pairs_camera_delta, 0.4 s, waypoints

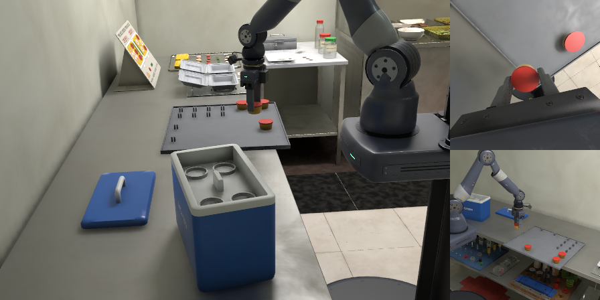R 93 -144 1573, 4 92 40, 40 -38 83, 49. Base. Camera 629, -4 -92 -39

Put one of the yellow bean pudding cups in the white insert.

position x=-28 y=+27 z=-149 rotation rx=-0.7 ry=-7.3 rz=-3.1 grip=-2 | base forward=+0 left=+0 turn_left=+0.0
